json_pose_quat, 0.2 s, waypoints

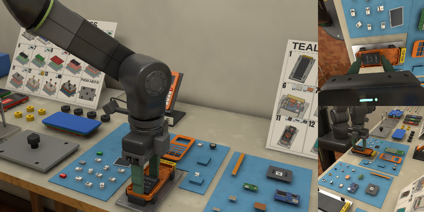R 362 -281 35, 0 0 -100, 100 -5 0, 58. Camera -156 -530 454, 84 36 -40, 40 -92 1
{"arm": {"position": [0.362, -0.281, 0.035], "rotation": [0.000, -0.723, -0.690, 0.000], "gripper": 0.058}}

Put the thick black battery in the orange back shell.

{"arm": {"position": [0.361, -0.281, 0.035], "rotation": [0.000, -0.723, -0.690, 0.001], "gripper": 0.068}}
